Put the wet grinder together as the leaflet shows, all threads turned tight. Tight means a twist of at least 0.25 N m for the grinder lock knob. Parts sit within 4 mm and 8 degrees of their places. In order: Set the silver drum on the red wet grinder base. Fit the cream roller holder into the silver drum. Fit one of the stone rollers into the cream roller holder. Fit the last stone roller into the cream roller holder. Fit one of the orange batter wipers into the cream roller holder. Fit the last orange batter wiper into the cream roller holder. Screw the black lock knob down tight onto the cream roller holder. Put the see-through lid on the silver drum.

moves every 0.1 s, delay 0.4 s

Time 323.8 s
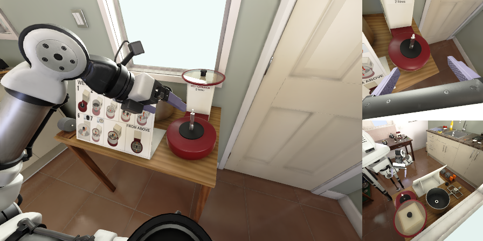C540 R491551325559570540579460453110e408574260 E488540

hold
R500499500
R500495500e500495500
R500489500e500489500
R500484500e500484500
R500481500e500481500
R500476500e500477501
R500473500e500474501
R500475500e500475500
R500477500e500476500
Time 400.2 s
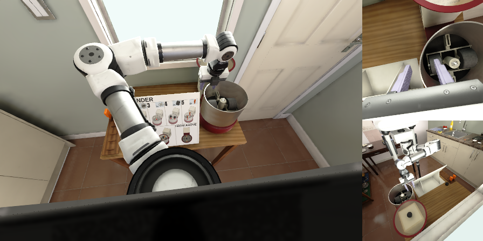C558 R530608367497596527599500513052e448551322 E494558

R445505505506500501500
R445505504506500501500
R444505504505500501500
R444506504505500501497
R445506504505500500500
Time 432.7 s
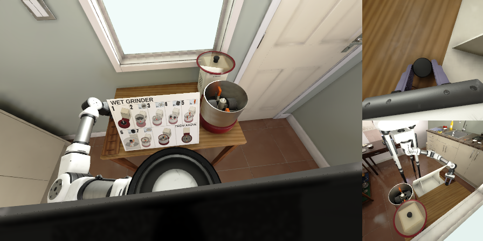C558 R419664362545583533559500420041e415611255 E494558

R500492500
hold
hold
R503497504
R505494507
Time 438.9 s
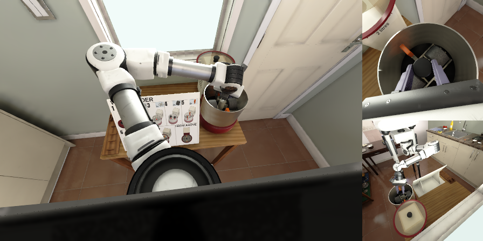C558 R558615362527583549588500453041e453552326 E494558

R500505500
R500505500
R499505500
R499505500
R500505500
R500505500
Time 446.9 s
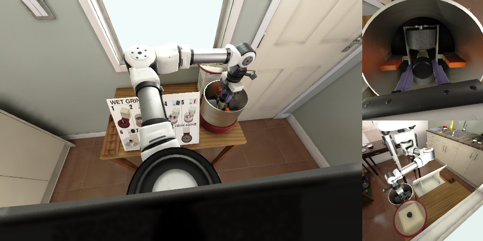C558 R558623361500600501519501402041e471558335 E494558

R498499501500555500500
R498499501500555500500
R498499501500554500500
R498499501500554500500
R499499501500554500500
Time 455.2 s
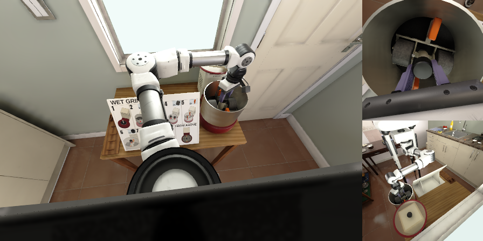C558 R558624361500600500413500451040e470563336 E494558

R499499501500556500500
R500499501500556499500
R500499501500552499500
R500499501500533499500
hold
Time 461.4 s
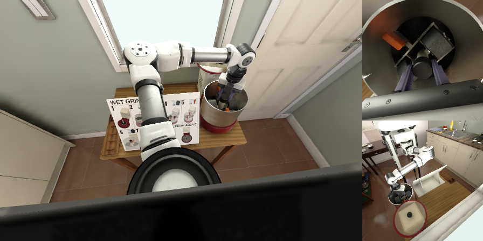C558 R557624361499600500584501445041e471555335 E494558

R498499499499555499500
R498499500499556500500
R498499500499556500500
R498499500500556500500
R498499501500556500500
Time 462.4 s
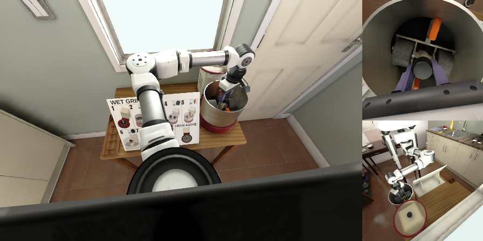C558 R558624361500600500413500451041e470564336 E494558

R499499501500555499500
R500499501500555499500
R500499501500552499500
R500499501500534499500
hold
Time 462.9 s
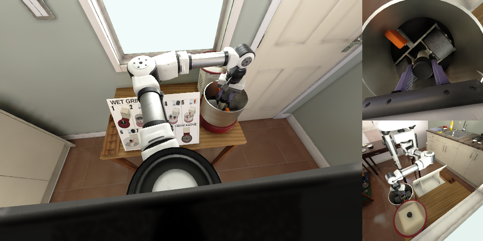C558 R557624361500600500413500549041e470567337 E494558

hold
hold
R500499501500500499510
hold
hold
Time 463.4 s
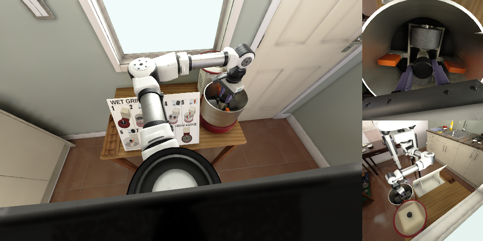C558 R557624361499600500456500590041e470568337 E494558

hold
R500500499500487500500
R500500499499466500500
R500500500499450500500e500500500
R500500501500445501500
R501500500500444501500
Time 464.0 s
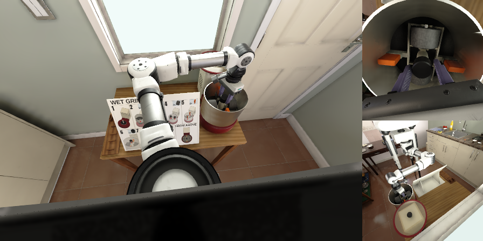C558 R557624361500600500454500589051e470568337 E494558

R501500500500444500500
R500500500500444500500
R499500500499444500500
R500500500499445500500
R500500500500445500500
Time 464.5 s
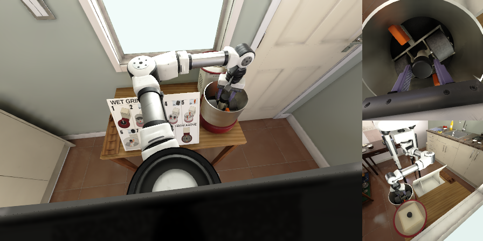C558 R557624361500600500402500517051e470567337 E494558

R500500500500444501500
R500500500500444501500e501497500
R500500500500444500500
R500501499500444500500
R500500500500444500500
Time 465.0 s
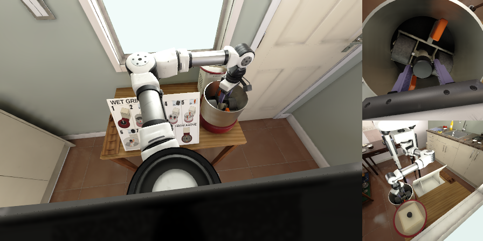C558 R557624361500600500434500425051e470564336 E494558

R500500500500445500500
R500500500500445500500
R500500500499444500500
R500500500499444500500
R500500500500444501500
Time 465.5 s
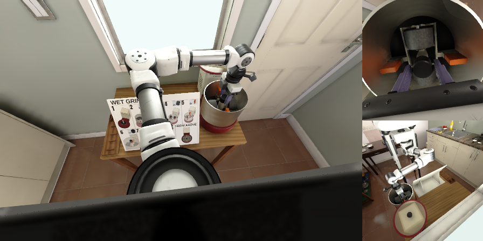C558 R557624361500600500530500405051e470561336 E494558

R500500500500444501500
R500500500500445500500
R500499500500445500500
R500500499500444500500
R500500500500444501500e502491498
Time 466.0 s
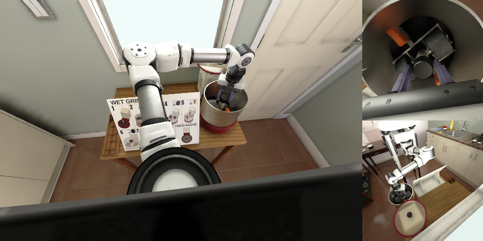C558 R557624361500600500597500476051e471556335 E494558

R500500500499444501500
R500500500499444500500
R500500500500445500500
R500500500500457501500
R500500500500478500500
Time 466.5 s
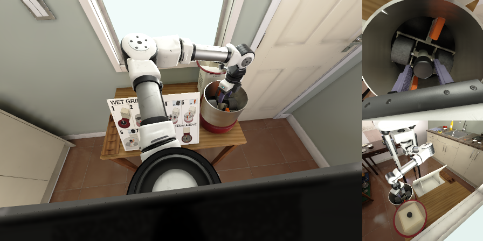C558 R557624361500600500571500570051e472550334 E494558

R500500500500494500500
hold
R500500500500500500460
R500500500500500500460
R500500500500500500460
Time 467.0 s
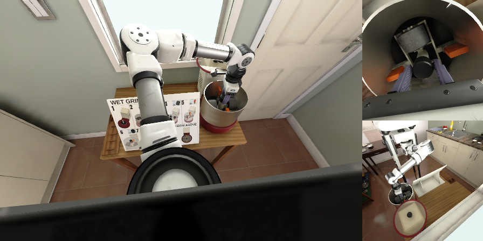C558 R557624361500600500508500600051e473545332 E494558

hold
R500500500500500500460
R500500500500501500490
R500500500500513500490
R500500500500534500490
R500500500500550500500
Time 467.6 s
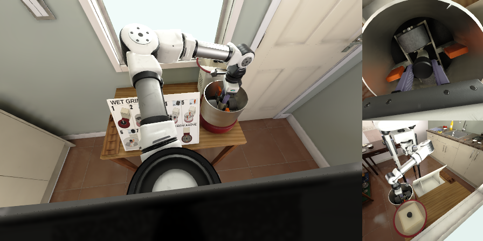C558 R557624361500600500508500600040e473545332 E494558

R500500500500555499500
R500500499500555499500
R500500499500556499500
R500500499500556499500
R500500499500556499500
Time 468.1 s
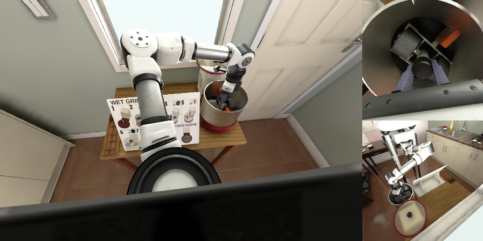C558 R557624361500600500558500582040e473548333 E494558

R500500499500556499500
R499500499500556499500
R499500499500556499500
R499500499500556498500
R499499499499555498500
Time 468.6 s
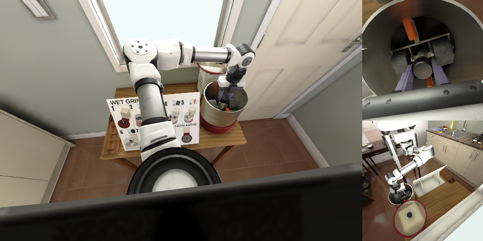C558 R557624361499600500600501494040e472554335 E494558

R498499499499555499500
R498500499499556499500
R498499499499556499500
R498499500499556499500
R498499500499556500500
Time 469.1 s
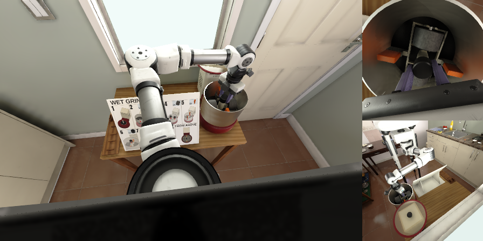C558 R558624361499600501547501412040e471558335 E494558

R498499500499555500500
R498499500500555500500
R498499501500556500500
R498499501500556500500
R498499501500556500500
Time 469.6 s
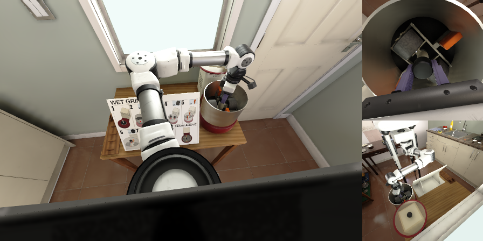C558 R558624361500600500448501414040e470563336 E494558

R499499501500555500500
R499499501501555500500
R499499501501556499500
R499499501500556499500
R500499501500556499500
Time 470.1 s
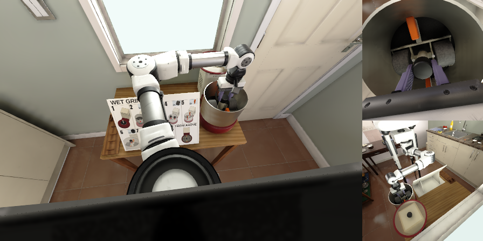C558 R557624361500600500400500500040e470566336 E494558

R500499501500544499500
R500499501500522499500
hold
hold
R500499501500499499510
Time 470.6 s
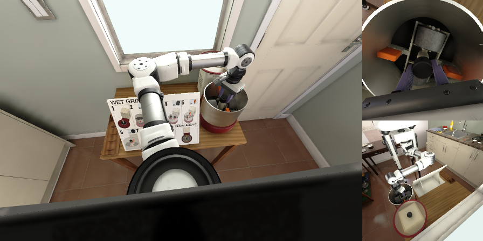C558 R557624361499600500446500584040e470568337 E494558

hold
hold
hold
R500500500500496500500
R500500499500478500500
R500500499500459500500e500501500
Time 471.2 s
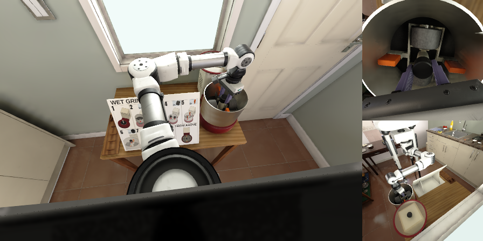C558 R557624361500600500455500590046e470568337 E494558

R500500500499449500500
R500501500499447500500
R500500500500446501500
R500500500500446501500
R501500500500446500500
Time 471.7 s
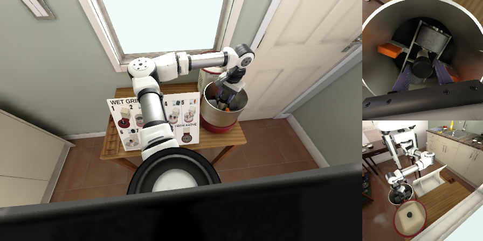C558 R557624361500600500424500565050e470568337 E494558

R500500500500447500500
R500500500500447500500
R500500500500446500500
R500500500500446500500
R500500500499447500500e501498500
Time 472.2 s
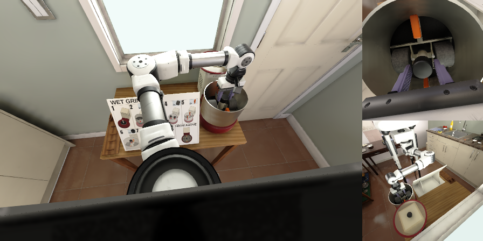C558 R557624361500600500404500472050e470566336 E494558

R500500500499447500500
R500500500500446500500
R500500500500446501500
R500500500500450500500
R500500500500469500500
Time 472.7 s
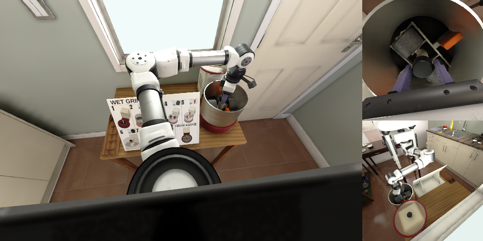C558 R557624361500600500470500405050e470563336 E494558

R499500500500488500500
R500500500
R500500500500500500460
R500500500500501500460
R500500500500501500460
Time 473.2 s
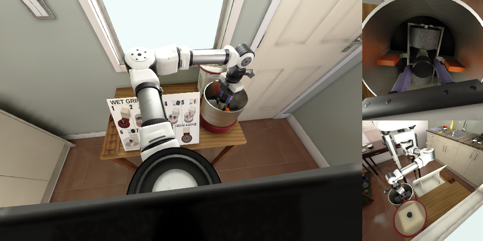C558 R557624361500600500545500411050e470560336 E494558

R500500500500500500460
R500500500500500500490
R500500500500500500490
R500500500500503500490
R500500500500521500500
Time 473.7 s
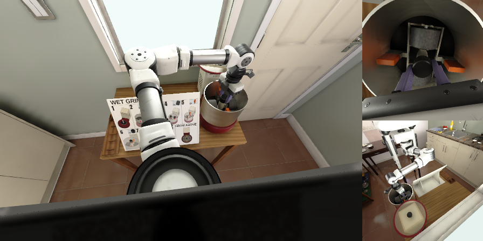C558 R557624361500600500545500411040e470559336 E494558

R500500500500540500500
R500500500500549500500
R500500500500550499500
R500500500500551499500
R500500500500551499500
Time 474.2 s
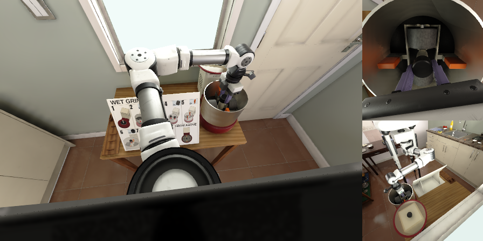C558 R557624361500600500526500403040e470560336 E494558

R500500500501551500500
R500500500501551499500
R500500499500551499500
R500500499501551499500
R500500499501551499500
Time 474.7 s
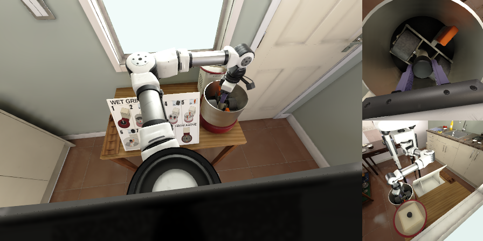C558 R557624361500600499439500421040e470563336 E494558

R500500499500550499500
R499500499500541499500
R499500499500532499500
R499500499500523499500
R499500499500516499500
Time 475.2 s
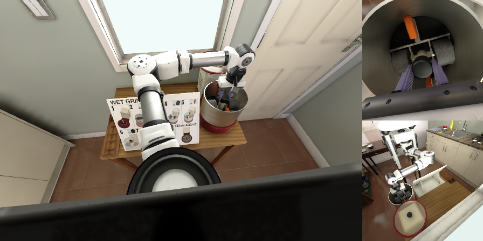C558 R557624361499600500400499502040e470566336 E494558

R499500499500510499500
hold
R499500500
hold
R499500500500501500516
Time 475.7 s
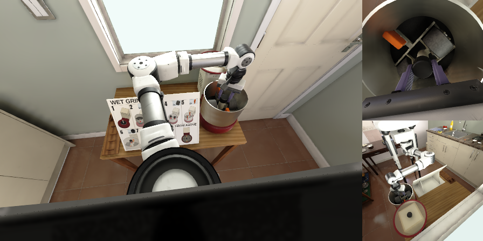C558 R557624361500600500411500546040e470567337 E494558

hold
hold
hold
hold
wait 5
R500499500500499500500
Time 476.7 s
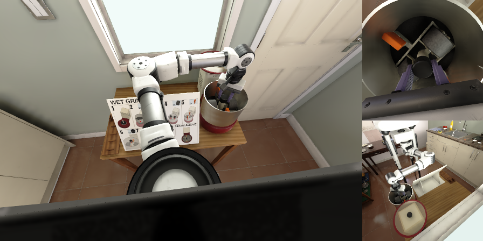C558 R557624361500600500412500548042e470567337 E494558

R500495500499491500500
R500489500499482500500
R500481500500471500500
R500475500500462500500
R500472500500457501500e501484498
R500472501500455501500
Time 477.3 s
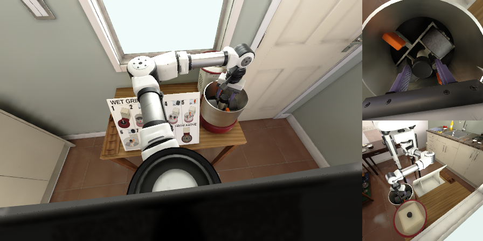C558 R557623361500600500410500544056e470567336 E494558

R500472500500455500500
R500472501500455500500
R500473504500454498500
R500476509500454496500
R499481516501456493500
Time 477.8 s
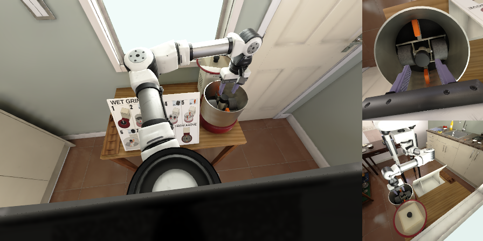C558 R557611361500600500403500477056e470559336 E494558

R500485524503457490500
R499490533506458486500
R498494541508458483500
R497497545509459481500
R497497547509460481503
